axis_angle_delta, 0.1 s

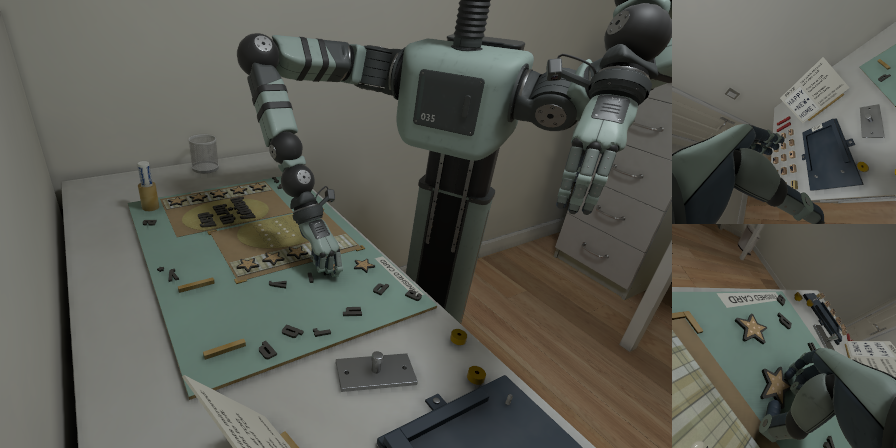R 443 -106 8, 0 0 -100, 40 91 0, 20, tips 13 16 91, 14 62 91, 5 36 62, -8 34 55. L 504 295 347, 0 0 -100, -100 0 0, 81, tips 13 10 103, 18 -89 104, 3 -89 105, -11 -90 102. Base. Camera 1115 298 584, -75 -43 -50, -52 85 5

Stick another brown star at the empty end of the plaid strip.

right position: 0.0 0.0 -0.2; rotation: -0.39 0.85 0.36 0.1; gripper: 1.7; thumb: 0.1 0.4 0.0; index: 0.1 -0.3 0.1; middle: 0.0 0.0 0.0; ring: 0.0 0.0 0.0
left position: 0.0 0.0 0.0; rotation: 0.98 0.17 0.07 0.1
base: 0.0 0.0 0.0
